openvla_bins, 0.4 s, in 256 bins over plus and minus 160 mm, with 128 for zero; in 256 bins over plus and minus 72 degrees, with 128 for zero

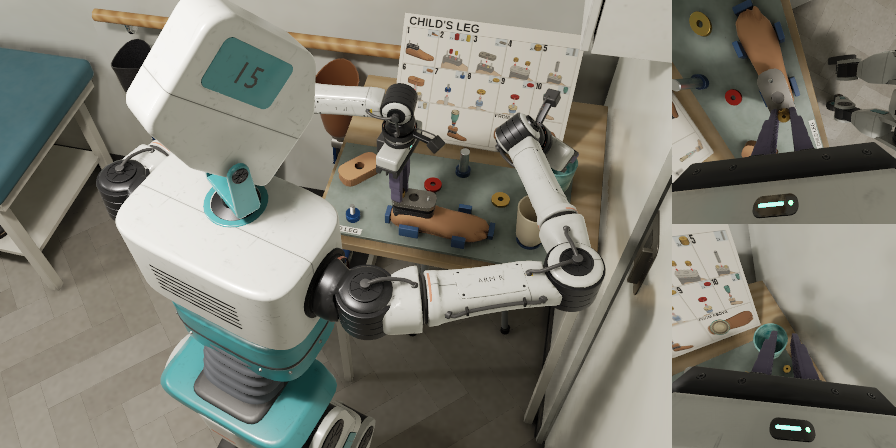R 475 -149 1426, 60 4 80, 63 59 -50, 26. L 140 -72 1507, 7 60 80, -46 73 -51, 21. Base. Camera 1285, -7 -60 -80

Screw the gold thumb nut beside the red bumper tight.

128 128 128 128 128 128 51 128 128 128 134 178 195 34 128 128 128
